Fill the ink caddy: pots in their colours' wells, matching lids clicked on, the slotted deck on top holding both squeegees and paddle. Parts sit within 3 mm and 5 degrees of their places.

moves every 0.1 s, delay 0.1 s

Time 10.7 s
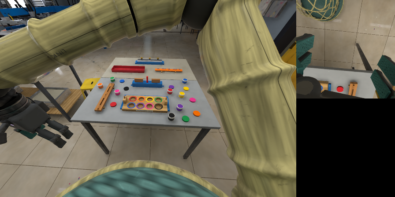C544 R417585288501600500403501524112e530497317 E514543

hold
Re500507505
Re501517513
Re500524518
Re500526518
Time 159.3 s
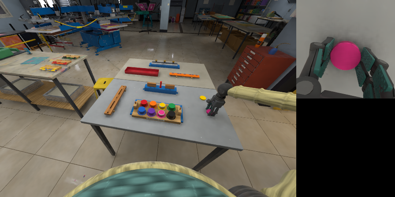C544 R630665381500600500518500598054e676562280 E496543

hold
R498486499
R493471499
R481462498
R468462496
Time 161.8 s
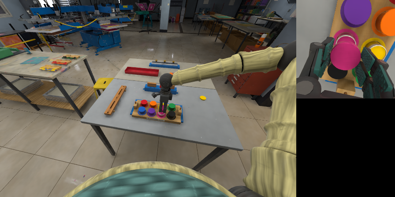C544 R527642371501600500518500598054e629533333 E496543

hold
R500499500
R500500500
R500505500
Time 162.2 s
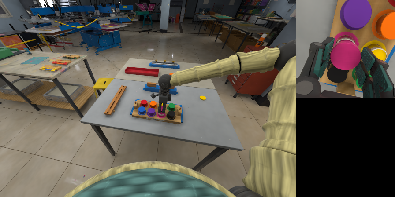C544 R526643371500600500518500598054e628533333 E496543

R501511500
R501516500
R500517500
R499516500e499511505
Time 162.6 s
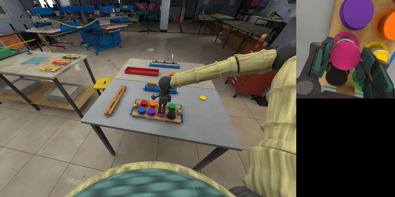C544 R526647371500600500518500598054e627535335 E496543

R499515500
R500515500
R500514500
R500511500
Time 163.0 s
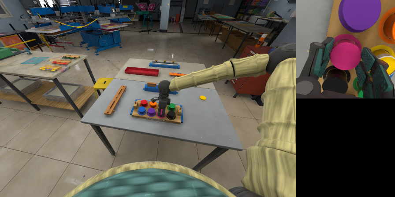C544 R526653371500600500518500598054e626539337 E496543

R500509500
R500499500
R500489500
R500484500
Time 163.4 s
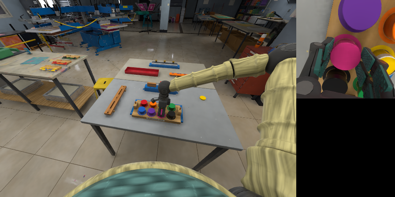C544 R526653371500600500518500598054e627538337 E496543

R500484499
R499492499
R499497500
hold
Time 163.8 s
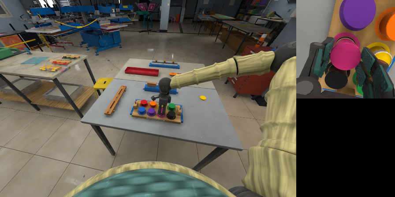C544 R526648372500600500518500598054e628536335 E496543

hold
R500504500
R500509500
R499511500
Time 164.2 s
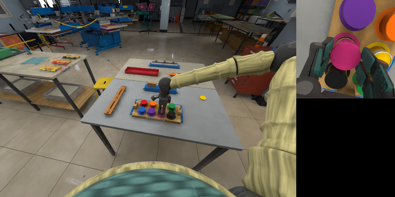C544 R526649372500600500518500598054e627536335 E496543

R499510500
R500508500
R500504500500500500512
hold
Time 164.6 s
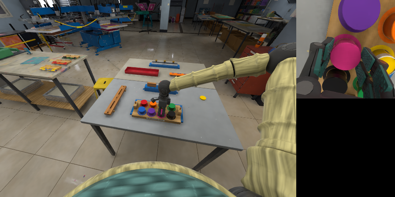C544 R526653372500600500518500598054e626538336 E496543

hold
hold
R500500499
hold
hold
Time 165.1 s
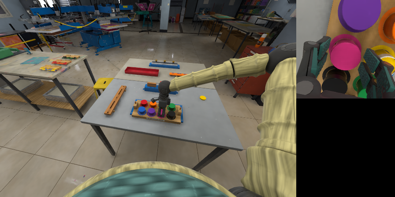C544 R526654371500600500518500598066e626538337 E496543

hold
R500487500
R503474502500500500510
R515469508
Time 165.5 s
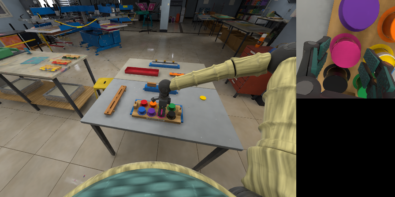C544 R527650371500600500518500598066e627537336 E496543

R529474514
R541482520
R546488524e531507476
R548492525
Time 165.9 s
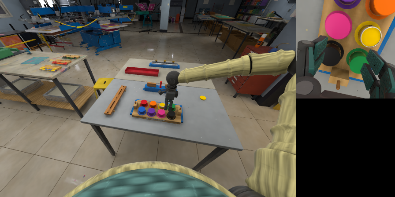C544 R540640378500600500518500598076e636534327 E496543

R549495524
R549497525
R550499525
R550500525
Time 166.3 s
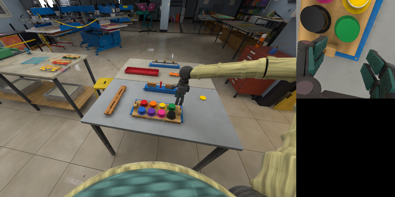C544 R562638389499600499518501598076e648538318 E496543

R549502525
R549503525501500499500
R549504525
R549505525
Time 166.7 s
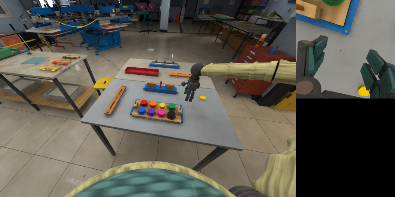C544 R583639400499600500518501598076e654542311 E496543

R549507525
R548509525e506513497
R548510525
R548512525
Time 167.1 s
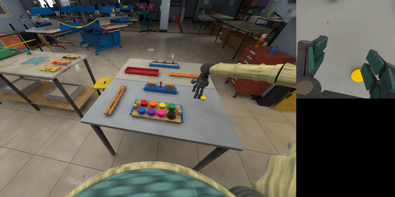C544 R605642411499600499518501598076e658547309 E496543

R546514524
R544519523
R539523521
R527524515
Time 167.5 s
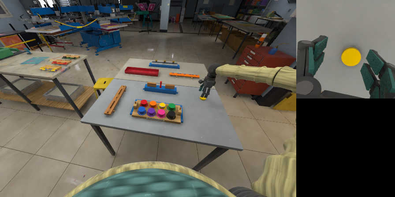C544 R625650421499600499518501598076e657552311 E496543

R514521508
R504512503
hold
R498500499
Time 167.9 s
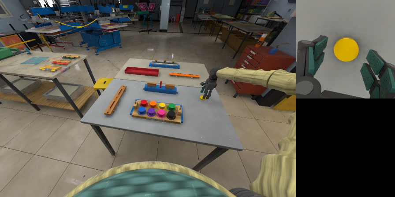C544 R631657424500600500518501598076e656556314 E496543

hold
R499500500
hold
R499502500
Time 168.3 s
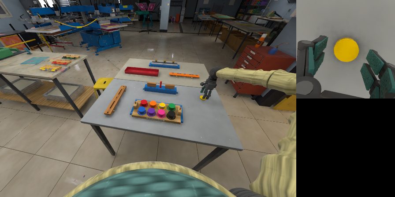C544 R631657424500600500518500598076e656556314 E496543

R500507501
R501512502
R501514502
R500513500
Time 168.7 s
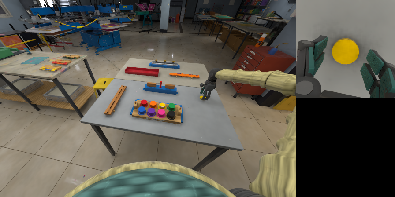C544 R631661425500600500518500598076e655558315 E496543

R499511499
R499506500
R499502500
hold
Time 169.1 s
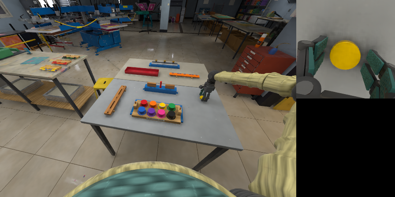C544 R631665425500600500518500598076e654559316 E496543

R499499499500500500469
hold
hold
hold
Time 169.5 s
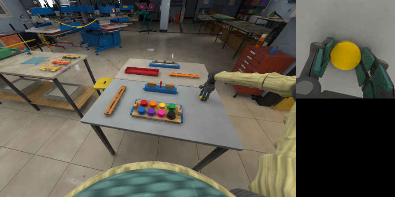C544 R631665425500600500518500598053e654560316 E496543

R500500500
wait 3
R495491498
R489482496
R475478492
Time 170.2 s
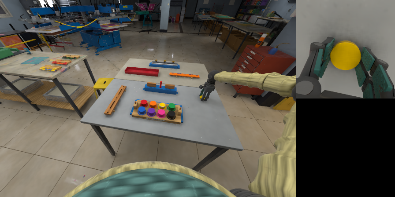C544 R631664424500600500518500598053e655559316 E496543

R461481487
R453483485
R451485484
R450487484
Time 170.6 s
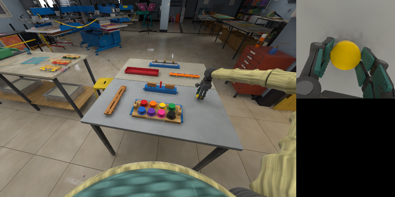C544 R616656420500600500518500598053e655553314 E496543

R450488483
R450489483
R450489484
R450490484
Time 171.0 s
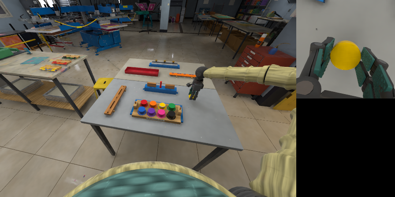C544 R595651413500600500518500598053e652548316 E496543

R449491483e488492511
R449491483e487493512
R450490483
R450491484
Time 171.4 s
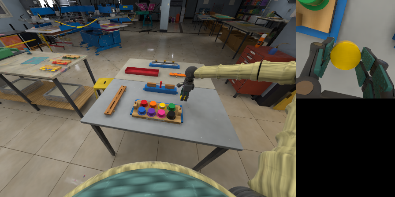C544 R573647406500600500518500598053e646544321 E496543

R449492484
R449492484
R449493483
R451494483
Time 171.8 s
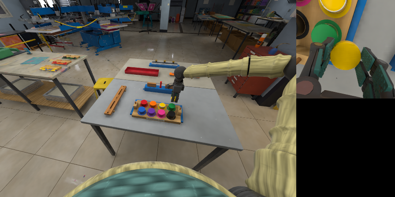C544 R552644399500600500518500598053e637539328 E496543

R454496484
R463499488
R475502492
R488502496
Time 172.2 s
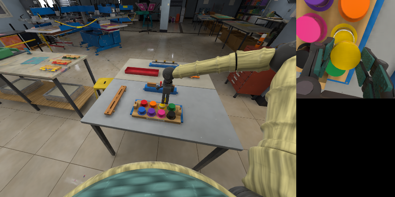C544 R533642392501600500518500598053e627535335 E496543

R496501499
hold
hold
R501506500
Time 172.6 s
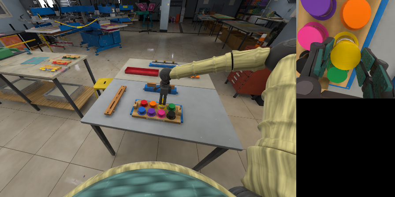C544 R529643392500600500518500598053e624535337 E496543

R501513500
R501517500
R500517500
R500516500
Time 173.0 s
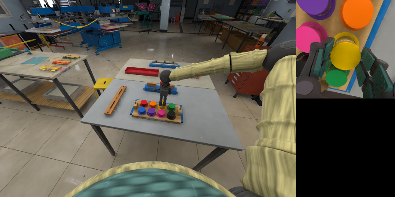C544 R530648392500600500518500598053e624537338 E496543

R500515500
R500515499
R500514499
R500511499
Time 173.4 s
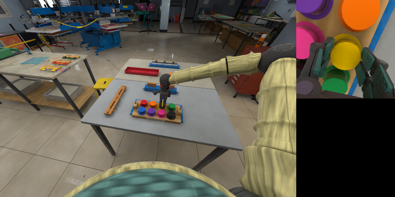C544 R530654392500600500518500598053e623540339 E496543

R500510499
R500500499e502503499
R500490499
R500484500
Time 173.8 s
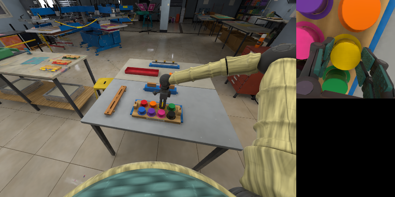C544 R530654392500600500518500598053e623540339 E496543

R499483500
R499491499
hold
hold
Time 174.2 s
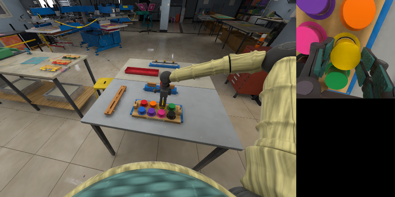C544 R530648392500600500518500598053e625538338 E496543

hold
hold
hold
hold
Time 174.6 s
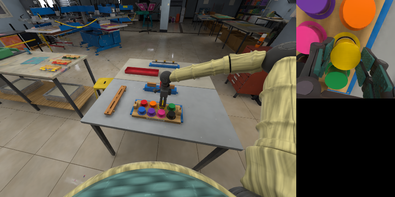C544 R530648392500600500518500598053e624538338 E496543

R500504500
R500508500
R499511500
R499510500
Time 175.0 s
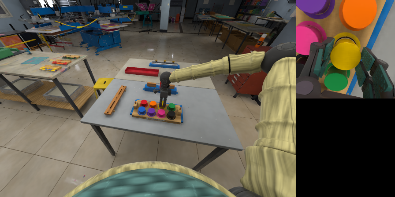C544 R530650392500600500518500598053e624539338 E496543

R500508499
R500504499500500500513
hold
hold
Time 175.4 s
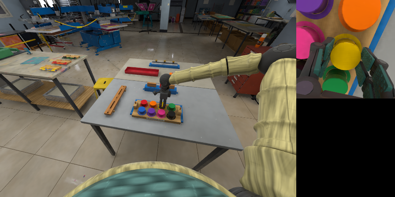C544 R530654391500600500518500598053e623540339 E496543

hold
hold
hold
R499487500500501500500
R497474501500503500510
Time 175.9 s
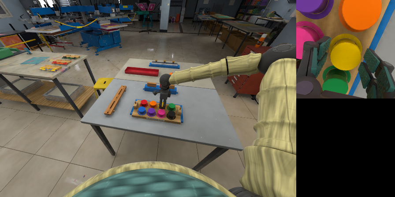C544 R530654391500600500518500598066e623540339 E496543

R486470503500508500500
R474473506500514500500
R463480510500517500500
R458486511500518500500
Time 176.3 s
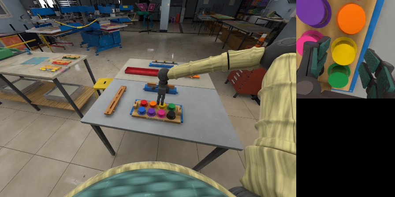C544 R525643393500600500529500596066e620534339 E496543

R456489511500518500500
R456491511500518500500
R456494512500518500500
R456496512500519500500
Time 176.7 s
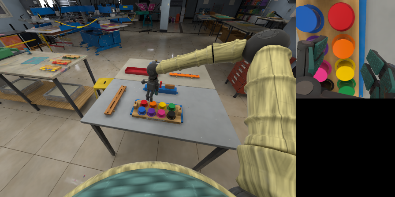C544 R506637398500600500554500584076e603530346 E496543

R456498512500519501500
R456498511500518501500
R455499511500518500500
R455500512501518500500
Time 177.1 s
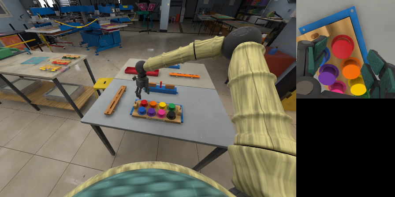C544 R488636403500600499575500566076e585529352 E496543

R456502512501518500500
R456503512501518501500
R456504512501518501500
R456504512500518500500
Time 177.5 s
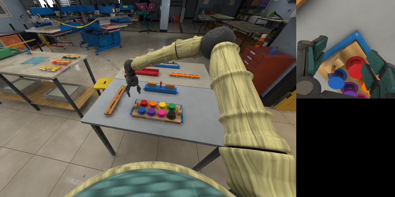C544 R468637409500600500590500543076e566531356 E496543

R457506511500518500500
R457508511501518500500
R458510512501518500500
R458513511501518501500
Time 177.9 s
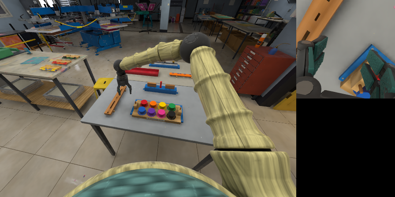C544 R449640414501600499599499516076e546536358 E496543

R460518511501518501500
R464520510501517500500
R475522507501514500500
R486520504501510501500
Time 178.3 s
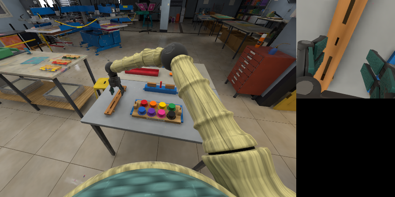C544 R432647418501600499599499489076e527545358 E496543

R496512502501505501500
hold
R500500500500500500500
hold
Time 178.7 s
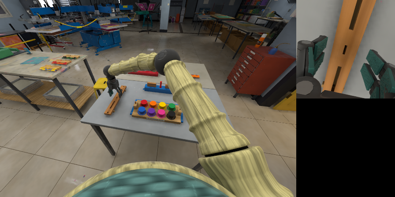C544 R428652419500600500598500480076e522550358 E496543

R500500500
hold
hold
R501500500
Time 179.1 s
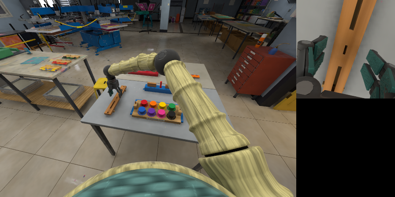C544 R428652419500600500598500480076e522550358 E496543

hold
R501500500
hold
hold
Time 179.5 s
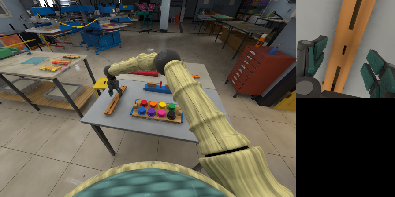C544 R429652419500600500598500480076e522550358 E496543

hold
R499506500500499500500
R497512500500498500500
R498518500
R499520500
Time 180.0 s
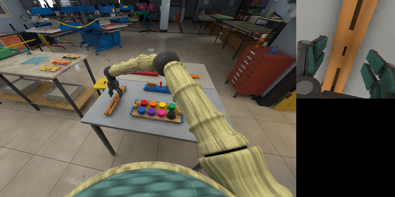C544 R428655420500600500598500482076e521552358 E496543

R500518499
R500513499
R500506500
R500502500
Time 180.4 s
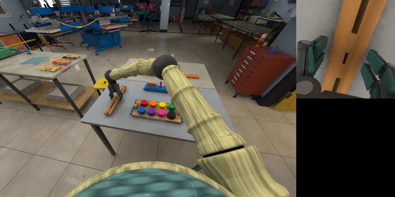C544 R428662419500600500598500482076e520556358 E496543

hold
R500500500500500500470
hold
hold
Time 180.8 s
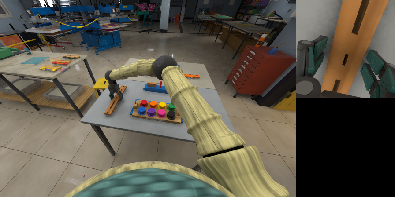C544 R428663420500600500598500482072e520557359 E496543

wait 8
R499500499
hold
hold
R500500500
R500498500500499500500
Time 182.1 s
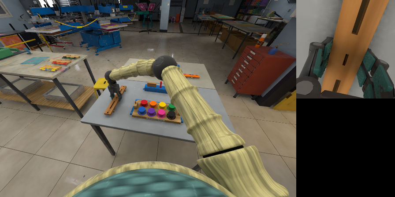C544 R428663419500600500598500482055e520557359 E496543

R501486500500496500500
R504471499500492500500
R511461495500487500500
R519459491500483500500
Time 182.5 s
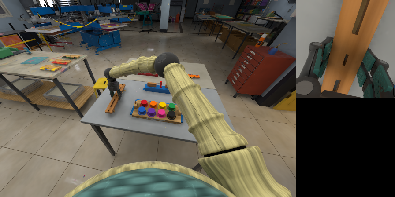C544 R429655419500600500600500491055e522553358 E496543

R527464489500482500500
R533470487500482500500
R537477485499481500500e542473498
R540481484499481500500e542477498
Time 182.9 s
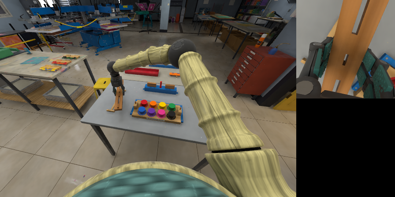C544 R441641414500600501598500518055e537541358 E496543

R542485483499481499500e545482497
R543488483500481499500
R543491483500481500500
R543494483499482500500
